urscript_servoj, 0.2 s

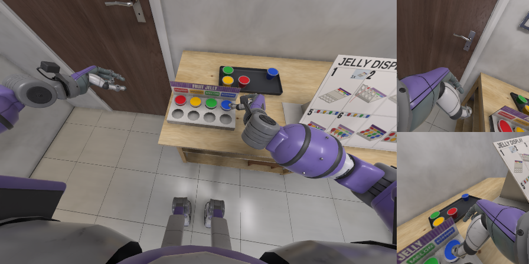R joints 50 47 -62 129 -14 -84 142, 483 -137 91, 62 43 -66, 56 -83 0, 43, tips 15 7 124, 15 87 126, 6 44 74, -10 40 66. L joints 24 84 -23 110 80 -13 64, 496 308 142, 27 -74 -61, -91 -40 8, 22, tips 15 -21 124, 15 -73 125, 7 -43 74, -10 -41 66. Torso joints 442. Base. Head 3 65. Camera 143 4 504, 43 3 -90, 6 -100 0
servoj([0.8702, 0.8134, -1.0857, 2.2527, -0.2455, -1.4690, 2.4869]) # right
rq_move(140) # right
set_thumb([0.015, 0.007, 0.124]) # right
set_index([0.015, 0.087, 0.126]) # right
set_middle([0.006, 0.044, 0.074]) # right
set_ring([-0.010, 0.040, 0.066]) # right
servoj([0.4219, 1.4714, -0.4064, 1.9220, 1.4001, -0.2209, 1.1162]) # left
rq_move(195) # left
set_thumb([0.015, -0.021, 0.124]) # left
set_index([0.015, -0.073, 0.125]) # left
set_middle([0.007, -0.043, 0.074]) # left
set_ring([-0.010, -0.041, 0.066]) # left
set_torso([0.442])
set_base([0.000, 0.000, 0.0000])
set_head([0.0603, 1.1271])

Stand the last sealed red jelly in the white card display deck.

servoj([0.8699, 0.9740, -1.0403, 2.2101, -0.1637, -1.2338, 2.5129]) # right
rq_move(141) # right
set_middle([0.007, 0.044, 0.075]) # right
servoj([0.4239, 1.4671, -0.4075, 1.9186, 1.4031, -0.2245, 1.1098]) # left
set_middle([0.006, -0.044, 0.074]) # left
set_base([0.000, 0.000, 0.0001])
